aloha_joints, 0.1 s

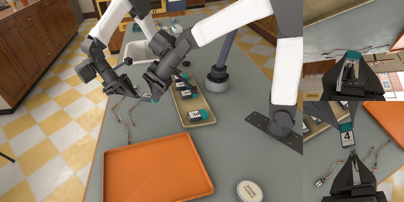R joints 8 25 98 65 54 58, 359 -125 907, -20 57 -80, 81 55 19, 15. L joints 61 11 109 23 103 -1, 298 -47 901, 48 -39 -78, 80 57 20, 37. Camera 579 402 1341, -37 -66 -65, -81 57 -12
[1.068, 0.197, 1.909, 0.404, 1.806, -0.025, 0.50, 0.144, 0.444, 1.702, 1.141, 0.937, 1.004, 0.20]

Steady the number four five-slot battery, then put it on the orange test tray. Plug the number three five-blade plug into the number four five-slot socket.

[1.068, 0.197, 1.908, 0.404, 1.806, -0.025, 0.37, 0.151, 0.444, 1.702, 1.141, 0.937, 0.995, 0.07]
